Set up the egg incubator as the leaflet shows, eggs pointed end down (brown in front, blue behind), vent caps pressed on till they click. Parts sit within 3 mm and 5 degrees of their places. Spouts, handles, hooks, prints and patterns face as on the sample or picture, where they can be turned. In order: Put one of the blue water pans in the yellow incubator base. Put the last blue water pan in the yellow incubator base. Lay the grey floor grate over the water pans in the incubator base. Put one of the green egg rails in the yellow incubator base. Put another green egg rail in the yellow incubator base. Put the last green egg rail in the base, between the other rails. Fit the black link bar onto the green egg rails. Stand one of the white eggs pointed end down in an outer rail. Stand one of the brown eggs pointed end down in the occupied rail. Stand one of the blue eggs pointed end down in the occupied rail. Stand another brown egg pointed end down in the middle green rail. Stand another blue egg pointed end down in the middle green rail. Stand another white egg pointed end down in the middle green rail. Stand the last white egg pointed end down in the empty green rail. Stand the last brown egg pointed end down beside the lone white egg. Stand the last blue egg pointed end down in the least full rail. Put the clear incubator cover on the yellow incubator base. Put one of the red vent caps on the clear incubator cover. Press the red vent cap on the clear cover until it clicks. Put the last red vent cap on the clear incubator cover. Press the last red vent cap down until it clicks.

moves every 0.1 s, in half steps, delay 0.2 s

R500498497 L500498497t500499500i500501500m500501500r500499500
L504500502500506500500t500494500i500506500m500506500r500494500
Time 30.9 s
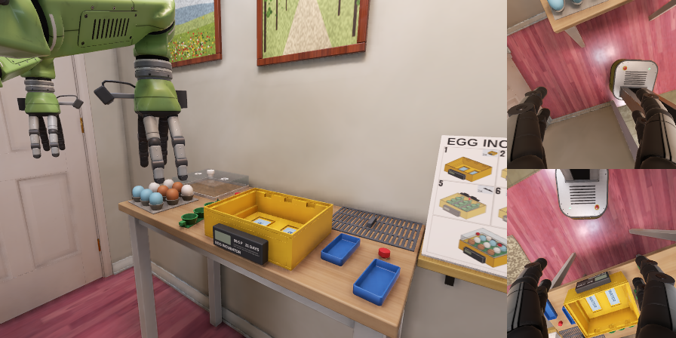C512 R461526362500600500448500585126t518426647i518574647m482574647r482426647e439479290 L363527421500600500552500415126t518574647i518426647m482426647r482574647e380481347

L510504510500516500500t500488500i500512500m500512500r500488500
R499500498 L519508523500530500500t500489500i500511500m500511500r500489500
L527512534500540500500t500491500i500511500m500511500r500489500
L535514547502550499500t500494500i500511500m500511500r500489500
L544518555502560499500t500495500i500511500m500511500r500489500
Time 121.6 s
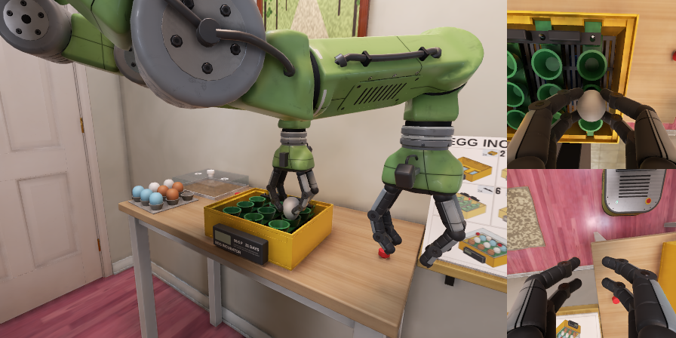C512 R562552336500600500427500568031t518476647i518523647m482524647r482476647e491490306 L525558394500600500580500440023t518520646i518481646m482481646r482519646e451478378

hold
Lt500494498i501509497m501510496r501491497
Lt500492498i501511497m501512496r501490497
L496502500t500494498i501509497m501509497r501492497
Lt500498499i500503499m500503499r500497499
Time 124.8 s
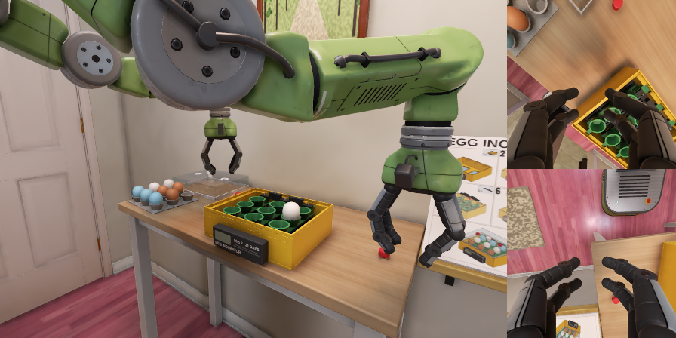C512 R562551336500600500427500568031t518476647i518523647m482524647r482476647e491490306 L476543436501600500598499518038t519527647i518473647m482473646r482527647e422478381

L398508567501458502500
L397514564501458502500
L395524555501458502500
L398536546501458502500
L412554538501464502500
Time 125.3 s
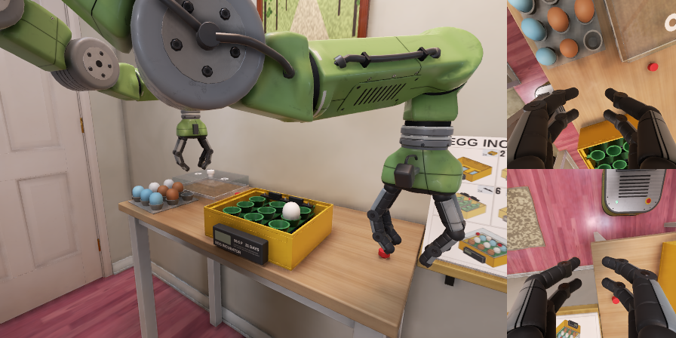C512 R562551336500600500427500568031t518476647i518523647m482524647r482476647e491490306 L451544454501600500584499554038t519527647i518473647m482473646r482527647e417479384

L430568530501472502500
L457568521503482501500
L479558511503490501500
L493534503
hold
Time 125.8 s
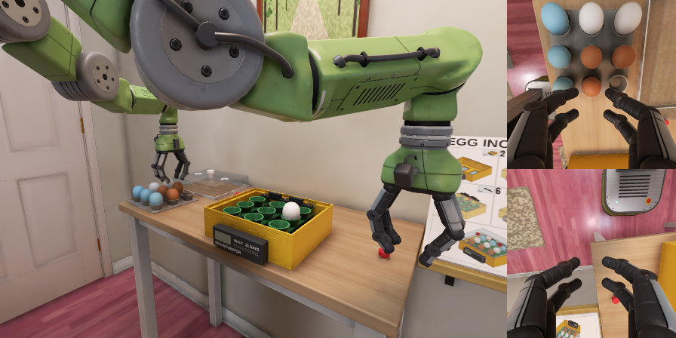C512 R562551336500600500427500568031t518476647i518523647m482524647r482476647e491490306 L431558463500600500566500575038t519527647i518473647m482473646r482527647e414485389

hold
hold
hold
hold
L501500497
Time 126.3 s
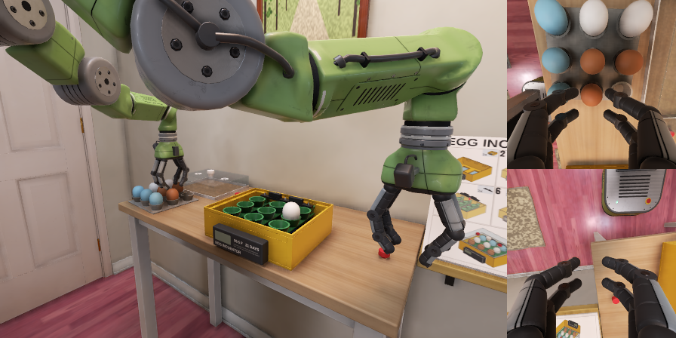C512 R562551336500600500427500568031t518476647i518523647m482524647r482476647e491490306 L430563464500600500564500576038t519527647i518473647m482473646r482527647e414486389

hold
hold
hold
L498514496
L498530496
L499538498
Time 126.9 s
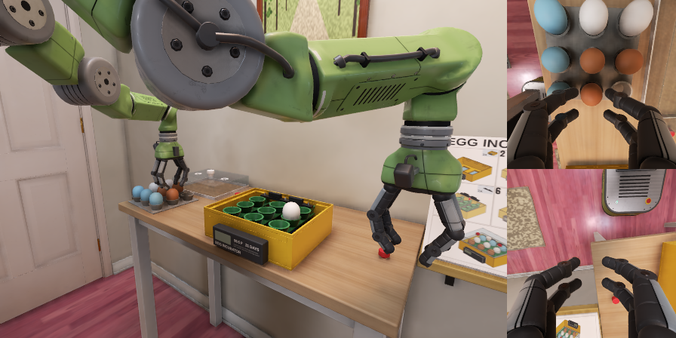C512 R562551336500600500427500568031t518476647i518523647m482524647r482476647e491490306 L430563464500600500564500576038t519527647i518473647m482473646r482527647e414486389

L500534500
L499528498
L499518498t500497500i500503500m500502500r500497500
L499510498t500494500i500506500m500505500r500495500
hold
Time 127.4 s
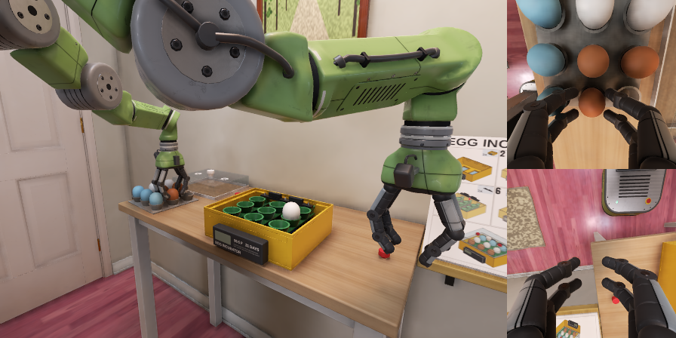C512 R562551336500600500427500568031t518476647i518523647m482524647r482476647e491490306 L430571464500600500565500576038t519527647i518473647m482473646r482527647e415489391

Lt500494500i500506500m500505500r500495500
Li500505500m500505500r500495500
Lt500499500m500505500
Lt500496498i500505498m500503499r500497499
Lt500492497i500510496m500508497r500492497
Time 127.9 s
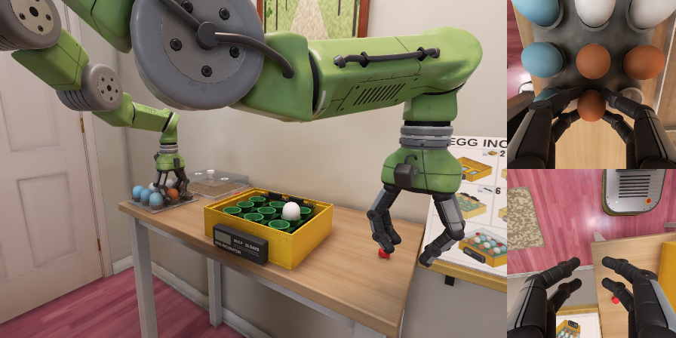C512 R562551336500600500427500568031t518476647i518523647m482524647r482476647e491490306 L430573464500600500565500576025t519520647i518479647m482479647r482521647e415489391

L499494498r500491497
L499476498i500510497m500508497
L499454498
L502426495500502500500
L511408491500506500500t499493498i500510497m500508498r500491497
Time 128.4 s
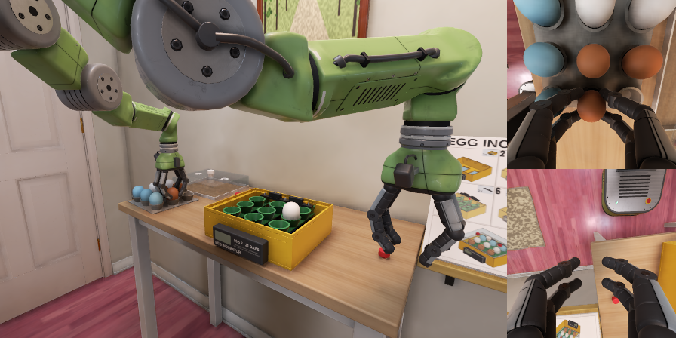C512 R562551336500600500427500568031t518476647i518523647m482524647r482476647e491490306 L430571464500600501564500576021t519519646i518481646m482481646r482519646e415489390

L540414483500518500500t499491497i500512496m500510497r500489496
L571434472498530501500i500513495m500511496r500488495
L590458457498538501500t500490497i500514495m500512496r500487496
L598474445498542501500t500490496r500488496
L601484431497544499500
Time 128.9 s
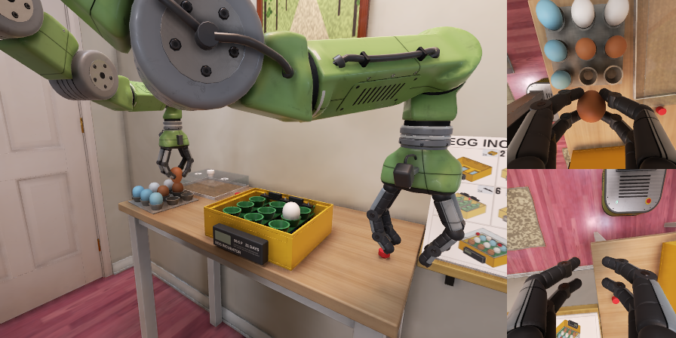C512 R562551336500600500427500568031t518476647i518523647m482524647r482476647e491490306 L438552460500600501573499568021t518518646i518481646m482481646r482519646e415483386

L599486427499544498500
L599486421499544498500
L597488417499544498500
L598486413499544498500
L594486410499542498500
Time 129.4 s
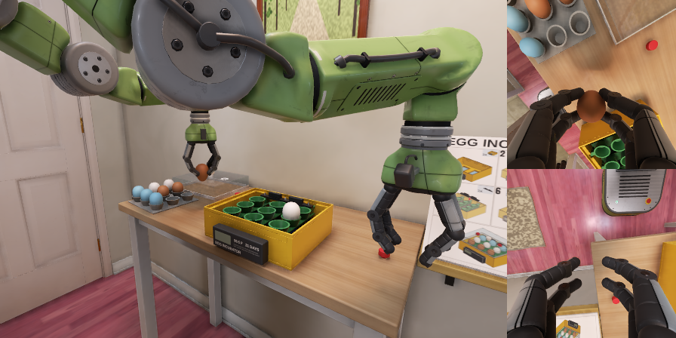C512 R562551336500600500427500568031t518476647i518523647m482524647r482476647e491490306 L464547444499600501593500536020t519518646i518481646m482481646r482518646e419482381

L591486407499542498500
L588486406497544499500e525488494
L584486406497544499500e531486496
L581486405499544498500
L574488403499544498500
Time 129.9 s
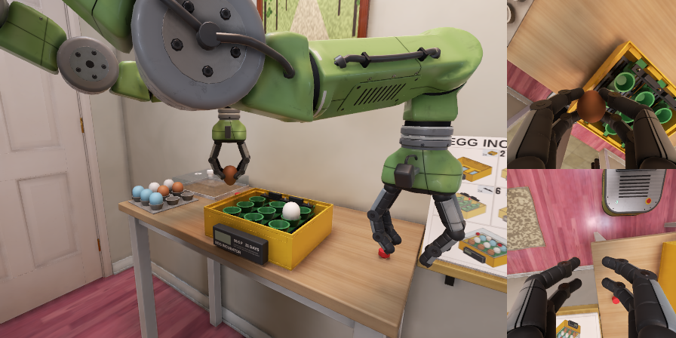C512 R562551336500600500427500568031t518476647i518523647m482524647r482476647e491490306 L488544421499600501600501498020t519518646i518481646m482481646r482518646e424481378

L570486405497544499500
L565488407497544499500
L557496410499542498500
L551522422499538498500
L547548437497532499500
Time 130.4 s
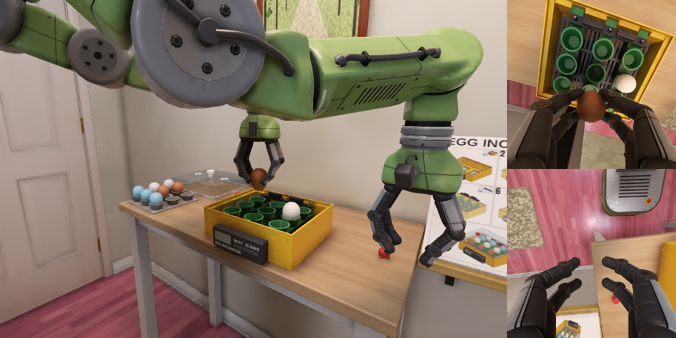C512 R562551336500600500427500568031t518476647i518523647m482524647r482476647e491490306 L508540396499600501591501459020t519518646i518481646m482481646r482518646e433478376

L529566461497520499500
L510570487
L498562501
L496546502
L496530502
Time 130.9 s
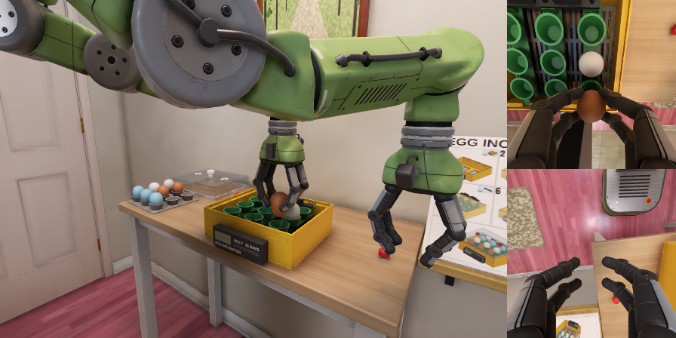C512 R562552336500600500427500568031t518476647i518523647m482524647r482476647e491490306 L517552382499600501579501439020t519518646i518481646m482481646r482518646e442482373

L496522502
Lt500494498i500510497m500508498r500493498
hold
hold
hold
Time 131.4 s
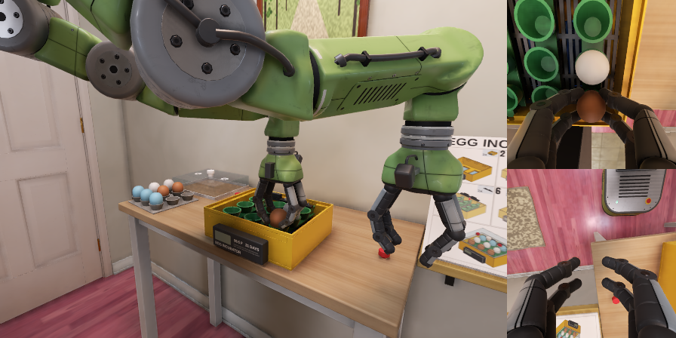C512 R562551336500600500427500568031t518476647i518523647m482524647r482476647e491490306 L517561383500600500580500439020t519518646i518481646m482481646r482518646e442484373

L497500499
Lt500497499i500505499m500504499r500496499
Lt499500500i500501500m500501500r500499500
Lt500501500i500499500m500499500r500501500
Lt500501500i500498500m500498500r500502500
Lt500502500i500498500m500498500r500502500
Lt500503500i500497500m500497500r500503500
Lt500507500i500493500m500493500r500506500
Li500492500m500492500r500505500
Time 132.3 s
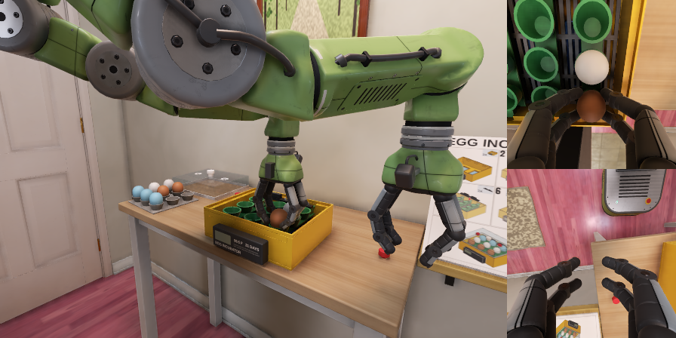C512 R562552336500600500427500568031t518476647i518523647m482524647r482476647e491490306 L517561383500600500580500439025t519520647i518480646m482479646r482521646e442484373

Li500492500m500496500
L498498501i500498500m500499500
L498486501r500501500
L498466501
L496442502499498498500t499500500
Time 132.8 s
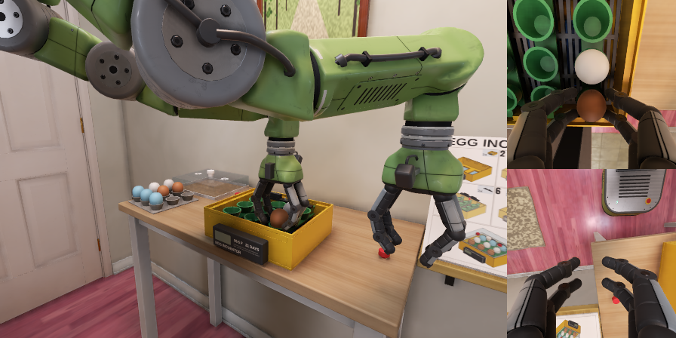C512 R562552336500600500427500568031t518476647i518523647m482524647r482476647e491490306 L517561383500600500580500440040t519527647i518471646m482472646r482526646e442485373

L490418507500496500500
L475422524498486501500
L460450550497472503500e475478513
L443478570497462503500
L434492580497458503500
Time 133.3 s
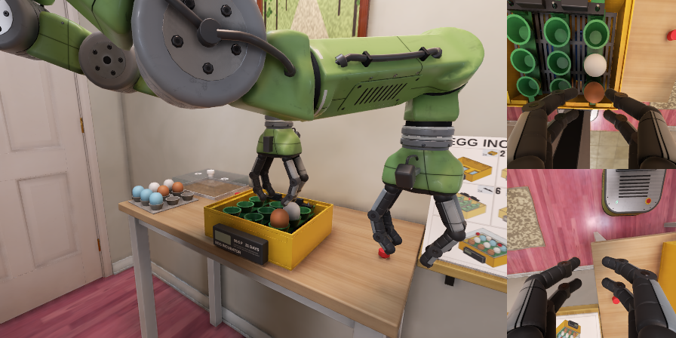C512 R562552336500600500427500568031t518476647i518523647m482524647r482476647e491490306 L516546385501600500582499443039t518527647i518472646m482472646r482527646e439480374

L429498583496458502500
L426500586494458502500
L422500587496458502500
L418500589497456503500
L412500590497456503500
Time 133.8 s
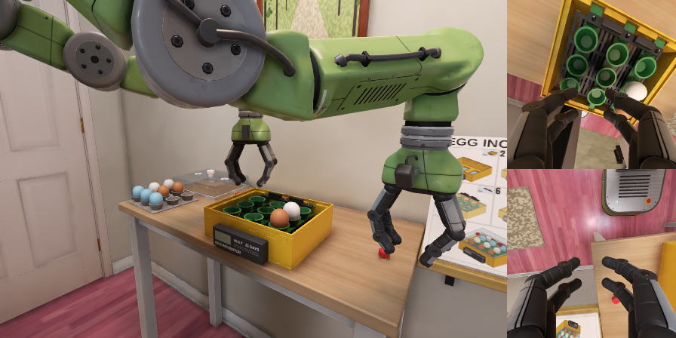C512 R562551336500600500427500568031t518476647i518523647m482524647r482476647e491490306 L499543405500600496597499476039t518527647i518472646m482472646r482527646e428480377

L404500591496456502500
L398500591496458502500
L393500591496458502500
L389500586498458501500
L383502578498458501500
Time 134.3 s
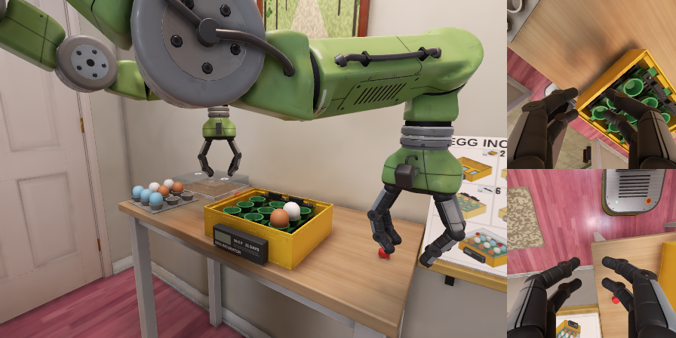C512 R562551336500600500427500568031t518476647i518523647m482524647r482476647e491490306 L476543428502600491599499515039t518527647i518472646m482472646r482527646e420480379

L379506573497456499500
L379510569497458499500
L378520550498458501500
L376528520498460501500
L387544500497462499500
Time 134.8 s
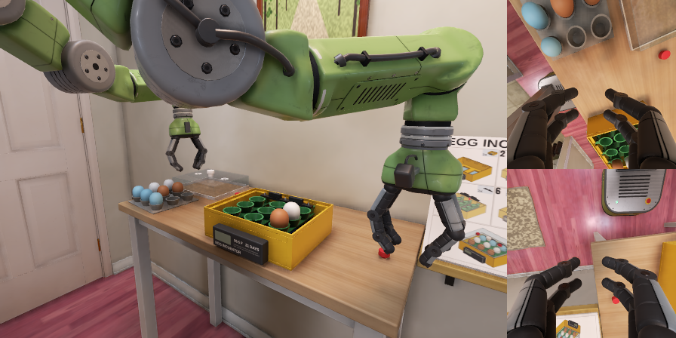C512 R562551336500600500427500568031t518476647i518523647m482524647r482476647e491490306 L447544449507599490586499551039t518527647i518472646m482472646r482527646e415481383

L407562496497468499500
L436570499498476501500
L466564501501486502500
L486546504
L496522502
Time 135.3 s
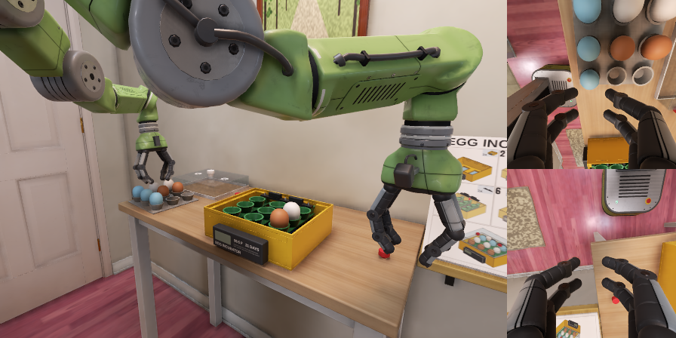C512 R562551336500600500427500568031t518476647i518523647m482524647r482476647e491490306 L421557451512599489566500575039t518527647i518472646m482472646r482527646e411485382

hold
hold
hold
hold
L500514500
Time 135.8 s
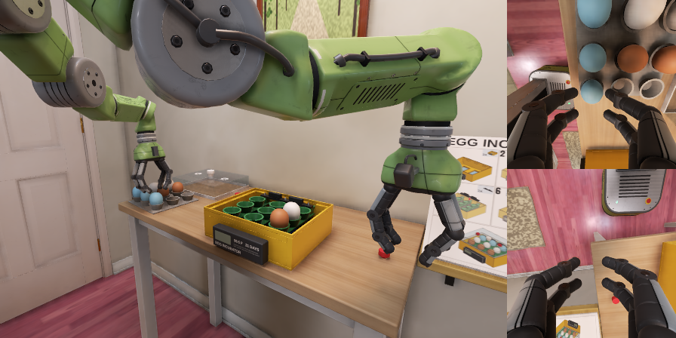C512 R562551336500600500427500568031t518476647i518523647m482524647r482476647e491490306 L420563452512599490565500576039t518527647i518472646m482472646r482527646e411488382

L500532500
L499538498
L498536496
L499528498
L499520498
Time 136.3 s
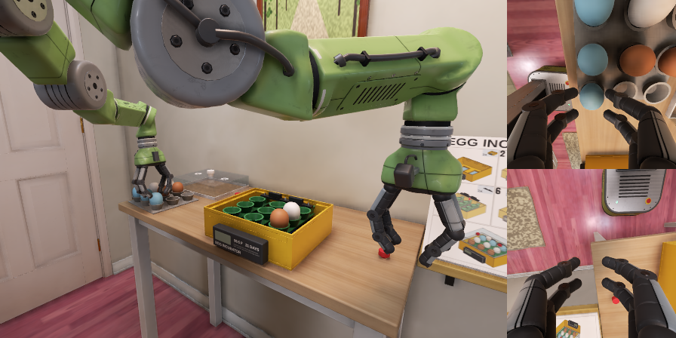C512 R562551336500600500427500568031t518476647i518523647m482524647r482476647e491490306 L420568452511599490565500576039t518527647i518472646m482472646r482527646e411489383

L499508498
hold
L499500498
Lt500497500i500502500m500502500r500498500
Lt500495500i500508500m500508500r500496500
